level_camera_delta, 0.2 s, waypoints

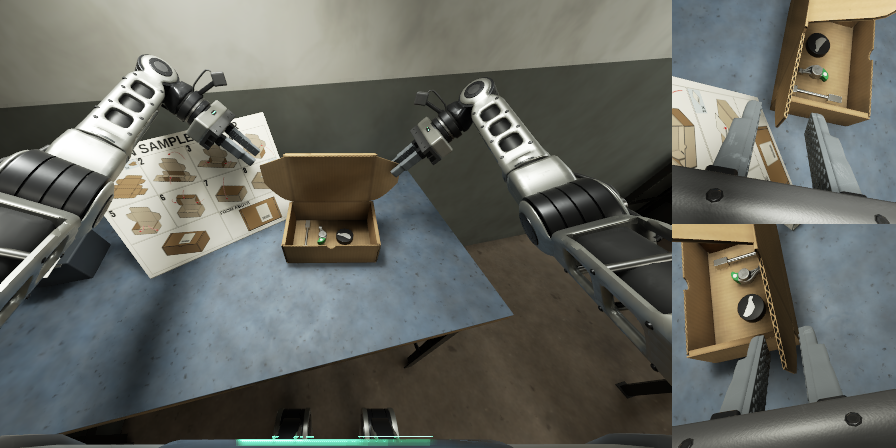R 149 328 477, -67 74 -4, 0 6 100, 24. L -202 293 479, 67 74 -4, 0 -6 -100, 36. Base. Head 0 49. Camera 518, 0 75 66, 100 0 0

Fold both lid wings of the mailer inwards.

R500500502500499500500 L519522499500500500500 B500500500 E501500
